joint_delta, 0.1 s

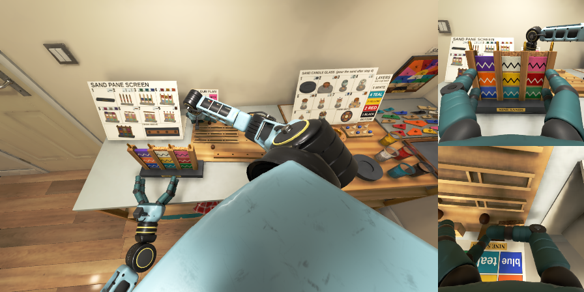R joints 31 38 -28 75 -154 78 146, 573 -419 63, 28 -27 -92, 68 73 0, 53, tips 18 -90 116, 19 -21 98, -19 44 131, -19 -44 131. L joints 20 37 -80 106 77 32 43, 398 -54 149, 65 -75 9, -75 -66 0, 110, tips 19 63 131, 19 -63 131, -19 -63 131, -19 63 131. Torso joints 771. Base. Head -49 55. Camera 101 -55 660, 37 -43 -82, -75 -66 0

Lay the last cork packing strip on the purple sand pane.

R500499500499500499500501t500499500i500500497m500500500r500500500 L500500500500500500500499i500500500m500500499r500500500 B500500500
